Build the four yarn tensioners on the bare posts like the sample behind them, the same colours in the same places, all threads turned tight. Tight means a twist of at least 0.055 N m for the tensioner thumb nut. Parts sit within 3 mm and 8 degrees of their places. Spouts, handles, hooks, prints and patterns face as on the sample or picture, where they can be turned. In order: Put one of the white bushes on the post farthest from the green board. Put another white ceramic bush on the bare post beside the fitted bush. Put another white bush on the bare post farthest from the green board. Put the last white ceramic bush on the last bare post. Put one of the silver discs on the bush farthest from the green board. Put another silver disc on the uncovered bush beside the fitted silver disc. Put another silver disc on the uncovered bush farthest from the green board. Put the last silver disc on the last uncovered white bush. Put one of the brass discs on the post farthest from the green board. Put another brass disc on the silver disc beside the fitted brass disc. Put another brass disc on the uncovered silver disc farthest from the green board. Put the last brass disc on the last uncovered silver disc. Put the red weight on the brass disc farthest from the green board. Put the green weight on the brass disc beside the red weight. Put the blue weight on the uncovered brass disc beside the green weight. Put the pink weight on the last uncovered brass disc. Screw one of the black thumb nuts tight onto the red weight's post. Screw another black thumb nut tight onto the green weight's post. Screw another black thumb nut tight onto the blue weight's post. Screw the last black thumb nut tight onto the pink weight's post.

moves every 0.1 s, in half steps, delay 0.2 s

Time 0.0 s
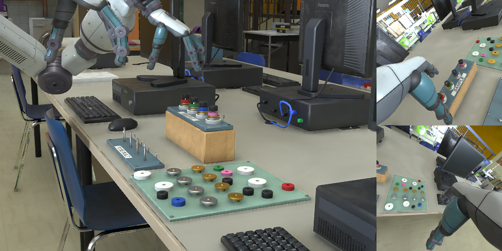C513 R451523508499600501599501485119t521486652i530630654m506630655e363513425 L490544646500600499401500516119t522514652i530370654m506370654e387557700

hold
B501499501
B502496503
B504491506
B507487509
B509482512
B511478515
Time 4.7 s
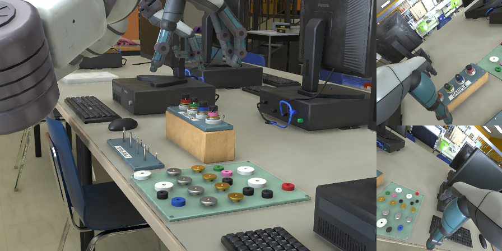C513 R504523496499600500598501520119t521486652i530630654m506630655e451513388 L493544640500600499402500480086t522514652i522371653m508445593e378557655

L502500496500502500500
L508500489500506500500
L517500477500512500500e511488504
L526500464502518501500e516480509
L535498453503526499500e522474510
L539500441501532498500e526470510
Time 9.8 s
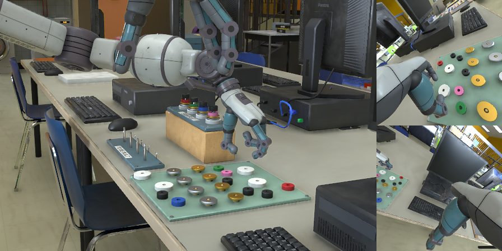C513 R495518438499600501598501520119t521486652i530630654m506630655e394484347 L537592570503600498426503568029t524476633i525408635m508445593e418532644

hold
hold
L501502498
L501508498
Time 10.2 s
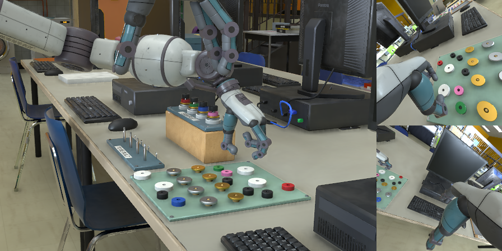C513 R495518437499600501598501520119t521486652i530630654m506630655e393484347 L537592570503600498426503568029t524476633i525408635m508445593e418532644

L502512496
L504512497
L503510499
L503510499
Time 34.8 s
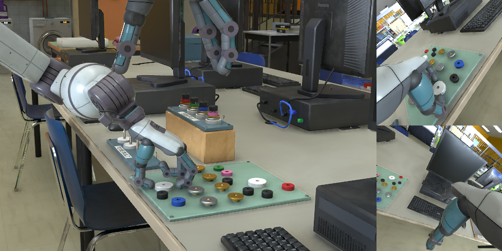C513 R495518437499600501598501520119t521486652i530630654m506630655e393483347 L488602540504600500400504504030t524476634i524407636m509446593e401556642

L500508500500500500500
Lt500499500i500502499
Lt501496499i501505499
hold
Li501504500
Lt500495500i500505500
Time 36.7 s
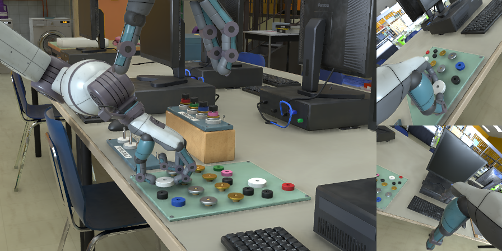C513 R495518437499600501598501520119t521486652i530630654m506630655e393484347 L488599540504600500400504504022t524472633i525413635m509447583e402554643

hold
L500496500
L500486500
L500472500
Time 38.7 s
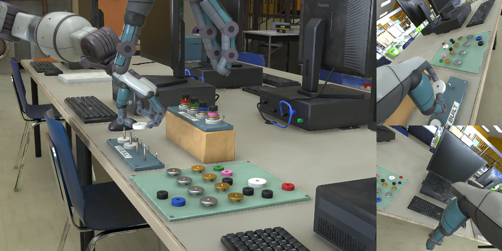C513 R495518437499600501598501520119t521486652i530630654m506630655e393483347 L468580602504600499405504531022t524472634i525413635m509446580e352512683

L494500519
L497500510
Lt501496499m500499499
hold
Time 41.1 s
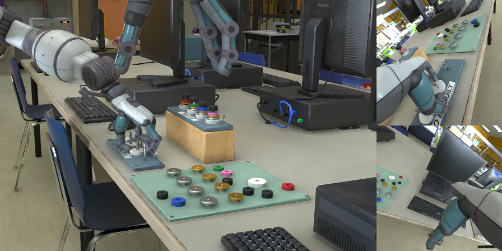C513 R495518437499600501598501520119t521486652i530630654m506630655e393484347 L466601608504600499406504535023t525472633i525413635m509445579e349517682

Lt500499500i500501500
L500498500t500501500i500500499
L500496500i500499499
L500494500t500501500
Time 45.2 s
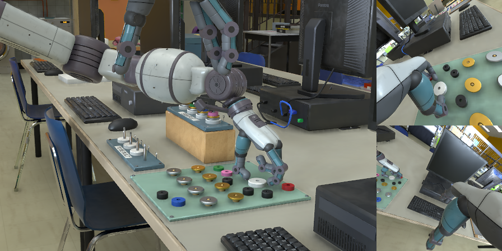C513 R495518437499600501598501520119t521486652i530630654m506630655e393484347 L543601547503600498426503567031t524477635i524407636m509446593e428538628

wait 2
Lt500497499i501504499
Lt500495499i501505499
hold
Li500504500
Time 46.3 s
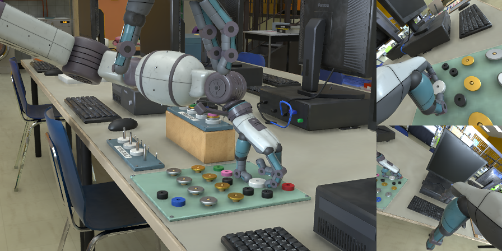C513 R495518437499600501598501520119t521486652i530630654m506630655e393484347 L543602547503600498426504567023t524473633i525412635m509446593e428539627

L500500500t500496500m500500496
L500496500i500504499m500500496
L500492500
L500486500m500500496e503488506
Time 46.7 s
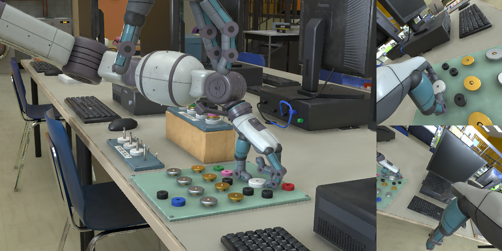C513 R495518437499600501598501520119t521486652i530630654m506630655e393484347 L543602547503600498426503567022t524472633i525412635m509446588e428539627

L500480500e503484506
L500482500m500500496
L500490500
Lm500499497
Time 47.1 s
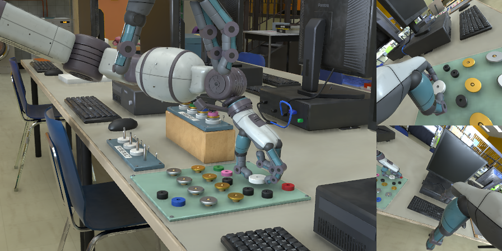C513 R495518437499600501598501520119t521486652i530630654m506630655e393483347 L543599547503600498426504567022t524472633i525413635m509446583e429536628

hold
hold
L500486500
L499470502
L493452505500496500500
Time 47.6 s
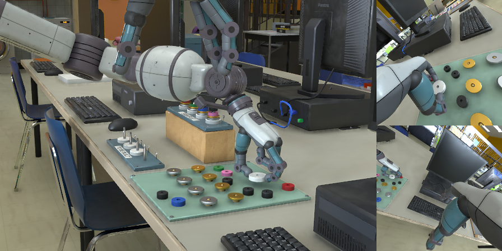C513 R495518437499600501598501520119t521486652i530630654m506630655e393483347 L543599547503600498426503567022t524472633i525413635m509445580e429536629

L480444512499494502500
L451446530500490500500
L426456548500488500500
L409474558499488502500e428488586
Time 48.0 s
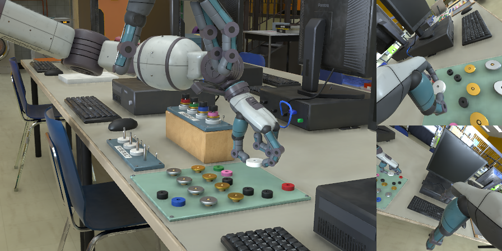C513 R495518437499600501598501520119t521486652i530630654m506630655e393483347 L540588549503600498424503565022t524472633i525413635m509445580e428533632

L406486560499488502500e423490583
L406494560499488502500e417492578
L406496560499488502500e412492573
L404494559499488502500e410488569
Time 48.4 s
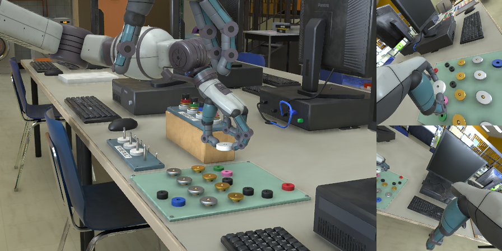C513 R495518437499600501598501520119t521486652i530630654m506630655e393483347 L522583561504600498418504558022t524472633i525413635m509445580e414531649

L403496561499488502500e410486565
L405494562499488502500e407480561
L406494560501488503500e406476556
L406492560501488503500e403470552
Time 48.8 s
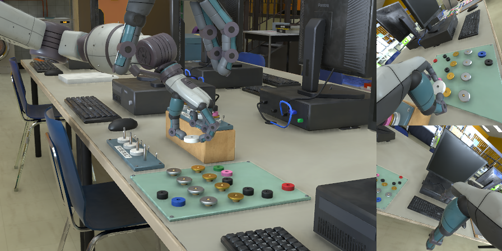C513 R495518437499600501598501520119t521486652i530630654m506630655e393484347 L499582575504600498413504549022t524472633i525413635m509445580e390528667

L407494558499488502500e403466548
L419496552499488502500e415468538
L434496542501488503500e429472530
L455496528502490501500e451478519
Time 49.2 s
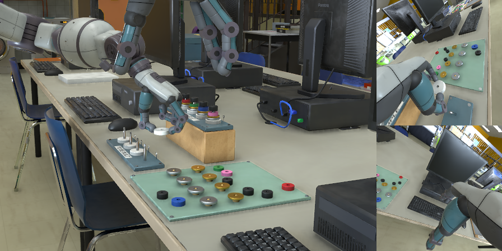C513 R495518437499600501598501520119t521486652i530630654m506630655e393483347 L482581586504600498409504542022t524472633i525413635m509445580e374523675

L470500518499492502500
L484500509499494502500
L492500507
hold
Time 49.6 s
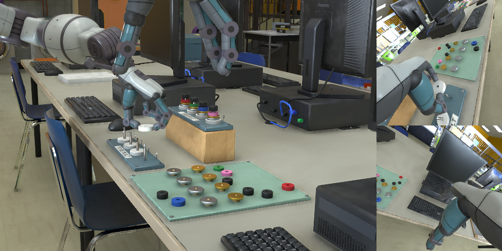C513 R495518437499600501598501520119t521486652i530630654m506630655e393483347 L474580591504600498407504535022t524472633i525413635m509445580e363518679

hold
hold
L500512500
L499526502
L497536501
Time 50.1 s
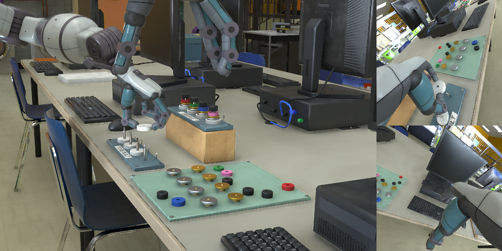C513 R495518437499600501598501520119t521486652i530630654m506630655e393483347 L473581592503600499406503535022t524472633i525413635m509445580e362518680

L500534500
L500530500
L500522500
L500518500
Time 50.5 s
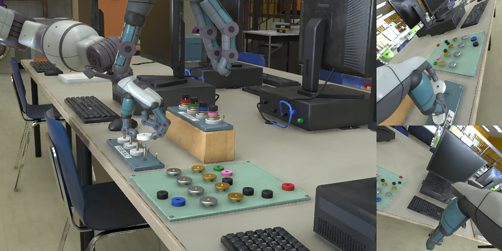C513 R495518437499600501598501520119t521486652i530630654m506630655e393483347 L473588592503600498406503535022t524472633i525413635m509445580e361521679

L500518500
L499520502
L499522502
L500532500
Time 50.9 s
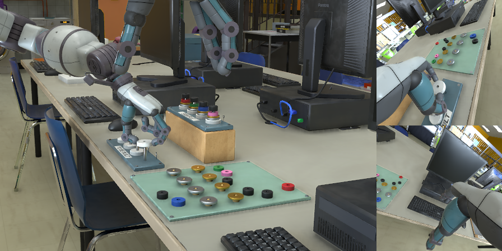C513 R495518437499600501598501520119t521486652i530630654m506630655e393483347 L473592592503600498406503535022t524472633i525413635m509445580e361522678

L500542500
L500540500
L500532500
L498518499e503502499
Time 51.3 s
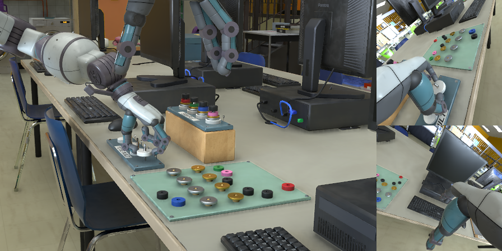C513 R495518437499600501598501520119t521486652i530630654m506630655e393483347 L473599592503600498406503535022t524472633i525413635m509445580e361525678

hold
L500500500
hold
Li500503499m500499500
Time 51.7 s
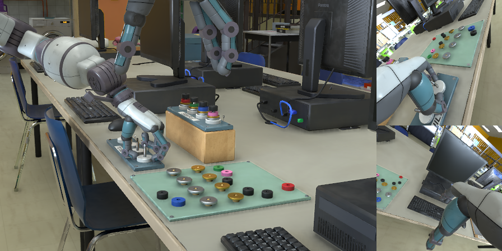C513 R495518437499600501598501520119t521486652i530630654m506630655e393484347 L473602592503600499406503535022t524471633i525413635m509445580e361526677

Lt500499500i500501500m500499500
L500498500t500501500i500499500m500501500
Lm500501500
L500496500t500501500i500499500
L500488500t500501500
L500472500t500503500i500498500
L500440500
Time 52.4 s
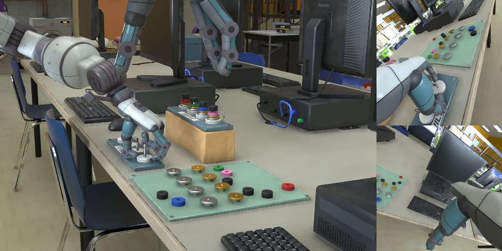C513 R495518437499600501598501520119t521486652i530630654m506630655e393484347 L473601592503600499406503535024t524473633i525411635m509446580e361526677

L500416500i500498500m500500506
L500416500m500500507
L500434500m500500508
L500456500m500500507
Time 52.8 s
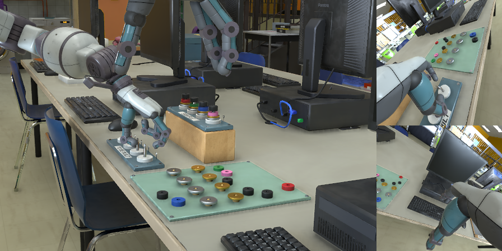C513 R495518437499600501598501520119t521486652i530630654m506630655e393484347 L473590592503600499406504535028t524475633i525409635m509446581e361522679

L502472501
Lm500500504
L500496500
hold
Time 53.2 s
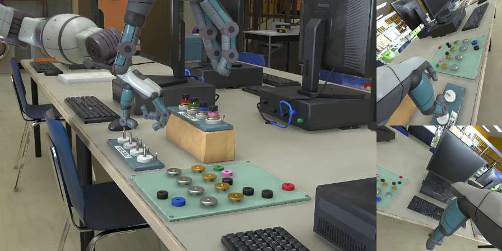C513 R495518437499600501598501520119t521486652i530630654m506630655e393484347 L473579592503600499406504535028t524476633i525409635m509446591e361518680

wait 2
Lt501502504i500496506m499500505
Lt501512514i501484516m498497524
Lt500526519i502470518m498472550
Lt500532514i505468511m501433554
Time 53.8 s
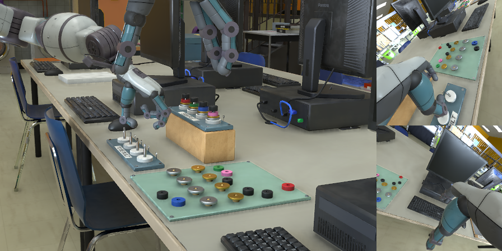C513 R495518437499600501598501520119t521486652i530630654m506630655e393484347 L473579592503600499406503535030t524477636i525406639m508446596e361518680

Lt499525505i506483503m502436535
Lt497512500i507496501m502451511
Lt497506499i505498500m501478500
hold
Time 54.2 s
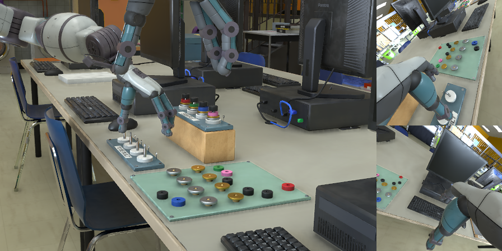C513 R495518437499600501598501520119t521486652i530630654m506630655e393484347 L473579592503600499406503535111t524510653i530373654m508384655e361518680

hold
L503500495500502500500t500493501i500505500m500506500e507496499
L508500490500504500500t500489501i500509501m500510500
L512500486502506501500t500487501i500511500m500512500
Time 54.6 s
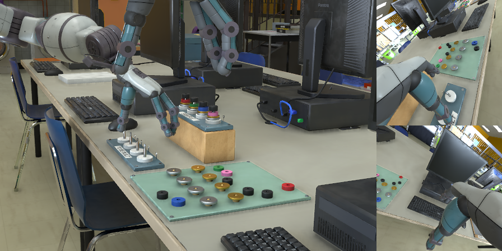C513 R495518437499600501598501520119t521486652i530630654m506630655e393484347 L473579592503600499406503535119t521513652i534371654m509370654e361518680

L511502483502508501500t500489500i500510500m500511500
L516502479500508500500t500489500i500510500m500511500
L519502474500508500500t500489500i500510500m500511500
L524502465500510500500t500489500i500511500m500511500
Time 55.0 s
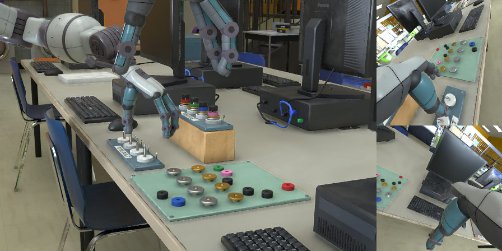C513 R495518437499600501598501520119t521486652i530630654m506630655e393483347 L475579589503600499408503539093t522498653i534385655m509384654e365519679

L527500462502510501500t500489500i500511500m500511500
L530502457501510503500t500490500i500511500m500511500
L532502454499508502500t500490500i500511500m500512500
L535506453500508500500t500491500i500511500m500511500e553518474
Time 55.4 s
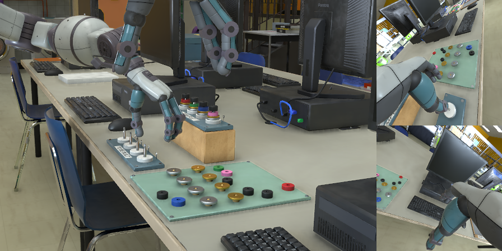C513 R495518437499600501598501520119t521486652i530630654m506630655e393483347 L481579580502600499411502546063t522483653i534400655m509400654e375523675

L534510455500510500500t500492500i500505500m500505500e553514474
L531512455500510500500t500498500i500504500m500504500
L527516458500510500500t500498500
L523520467500508500500i500503500
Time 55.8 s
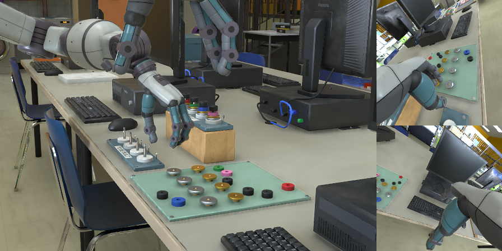C513 R495518437499600501598501520119t521486652i530630654m506630655e393484347 L487581572501600499414501552045t522475653i534409655m509409654e384526670

L517524477502508501500t499500500i500501500
L511524483502508501500t500499500i500501500
L509522487500508500500i500499500
L506520494500508500500
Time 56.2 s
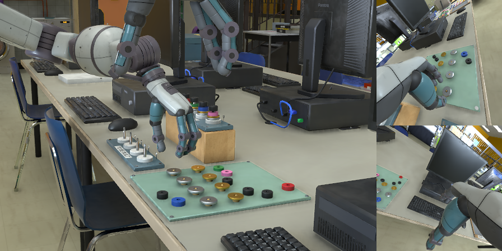C513 R495518437499600501598501520119t521486652i530630654m506630655e393484347 L491585565500600500418500557042t521474653i534412655m509411654e391530665

L502516496500506500500
L501510498500504500500
L501508498
L500504500500502500500
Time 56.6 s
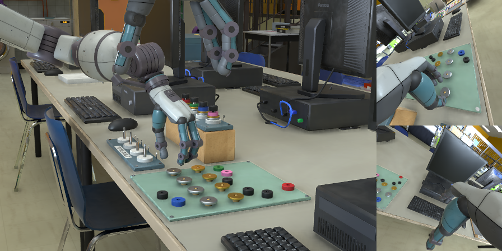C513 R495518437499600501598501520119t521486652i530630654m506630655e393484347 L492589564500600500421500561042t521473653i534411655m509411654e393532664

L500504500
hold
hold
hold
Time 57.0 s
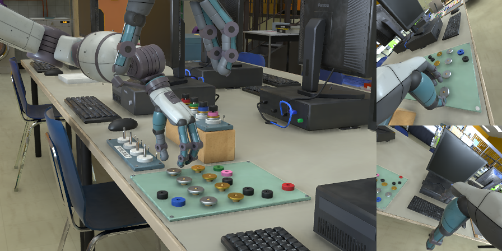C513 R495518437499600501598501520119t521486652i530630654m506630655e393484347 L493590564500600500421500562042t521473653i534411655m509411654e393532663

L498512499
L498526499
L498534499
L501530498
L500524500
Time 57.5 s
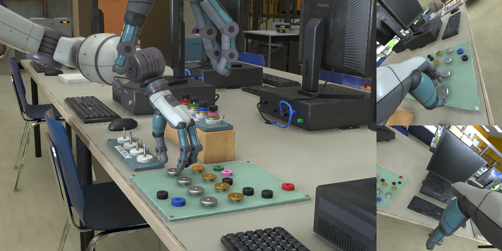C513 R495518437499600501598501520119t521486652i530630654m506630655e393484347 L492593564500600500421500562042t521473653i534411655m509411654e393533663

L500514500
hold
hold
hold
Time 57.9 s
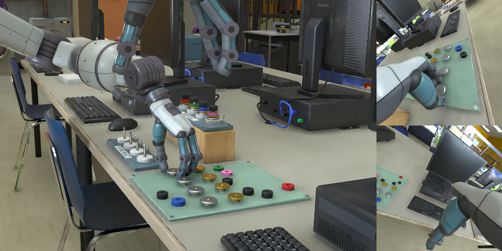C513 R495518437499600501598501520119t521486652i530630654m506630655e393484347 L492597563500600500421500562042t521473653i534411655m509411654e392535662

Lt500496500i500503500m500503500
Lt500495500i500505500m500505500
Lt500495500
L499504502t500495500i500505500m500505500
Lt500495500i500505500m500505500
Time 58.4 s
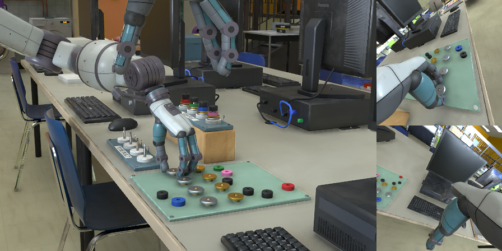C513 R495518437499600501598501520119t521486652i530630654m506630655e393484347 L492597563500600500421500562036t521471653i534414655m509415654e392535662

Lt500498500i500505500m500501500
Li500501500
Lt500495498i500502499m500502499
Lt500492498m500503499
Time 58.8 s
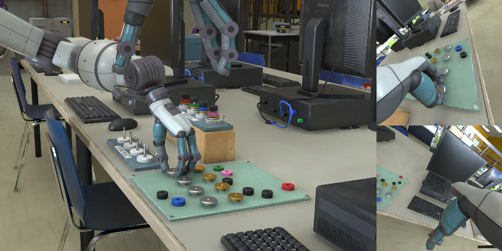C513 R495518437499600501598501520119t521486652i530630654m506630655e393484347 L492597564500600500421500562032t521470654i534418655m509417655e392535662

hold
Li499503499m500503499
L500500500
L500496500
L502492501e503488504
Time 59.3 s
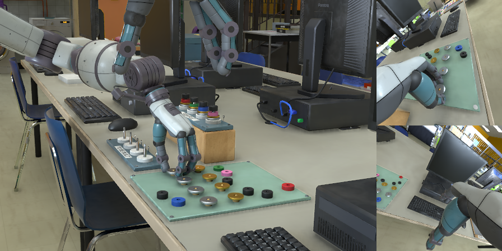C513 R495518437499600501598501520119t521486652i530630654m506630655e393484347 L492597564500600500421500562031t521469653i534417654m509417654e392535662

L502486501
L500480500
L498482499
hold
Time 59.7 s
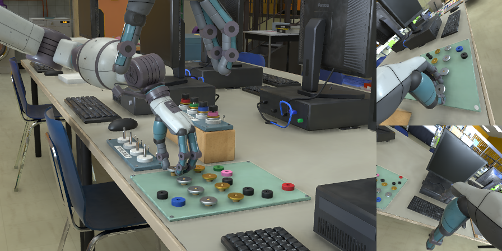C513 R495518437499600501598501520119t521486652i530630654m506630655e393483347 L492595564500600500421500562031t521469653i534417654m509417654e393533663

hold
hold
L500486500
L499470502
L495452509
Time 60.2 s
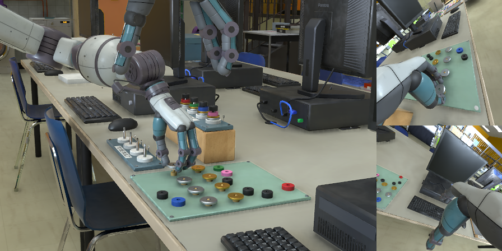C513 R495518437499600501598501520119t521486652i530630654m506630655e393483347 L492593564500600500421500562031t521469653i534417654m509417654e393533663

L489444521
L474448552500502500500
L459460580
L449478598e412450557
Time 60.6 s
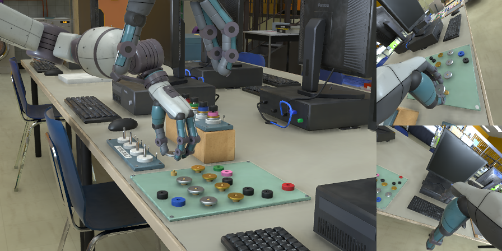C513 R495518437499600501598501520119t521486652i530630654m506630655e393483347 L491585566500600500421500562031t521469653i534417654m509417654e392529665

L447490601e409450550
L447496601499502502500e407452545
L447496601
L447498601
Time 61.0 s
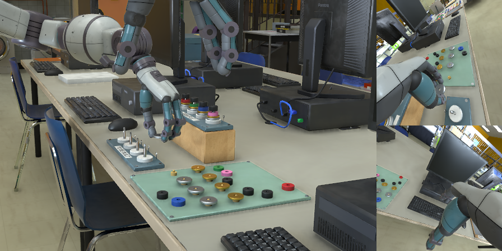C513 R495518437499600501598501520119t521486652i530630654m506630655e393483347 L482579584501600500422500563031t521469653i534417654m509417654e375519676

L447498601t502493499i500503500m500504499
L447498601
L447498601502502501500
L448498599
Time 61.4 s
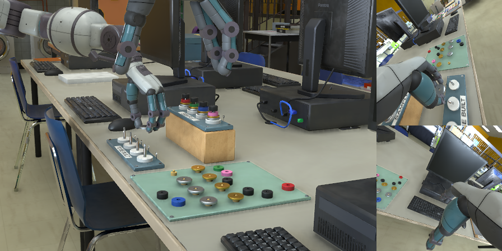C513 R495518437499600501598501520119t521486652i530630654m506630655e393483347 L471579605500600500423500563031t521469653i534417654m509417654e356510683

L449498598499502502500
L456498585
L464498569
L476500548
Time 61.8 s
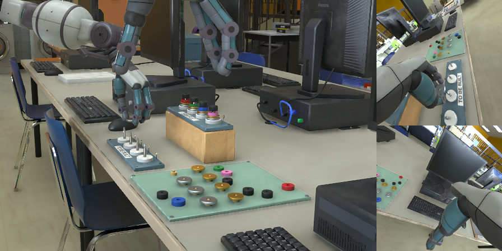C513 R495518437499600501598501520119t521486652i530630654m506630655e393483347 L460578626501600500423500564031t522469653i534417655m509418654e338499686

L485498533
L490500518
L495500509
Lt499494499m500503499
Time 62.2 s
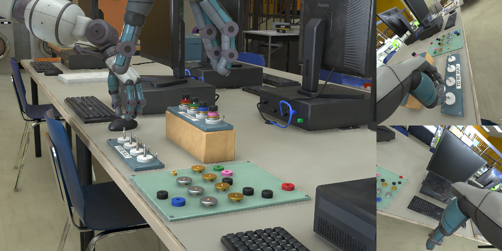C513 R495518437499600501598501520119t521486652i530630654m506630655e393484347 L454578638500600500424501564031t522469653i534417655m509418654e331494686

hold
L500500500
hold
L500502500
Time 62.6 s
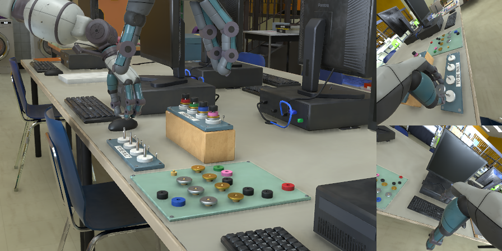C513 R495518437499600501598501520119t521486652i530630654m506630655e393484347 L453578639500600500423500564031t521469653i534417655m509418654e330493686

L498510499
L498520499
L498528499
L500530500
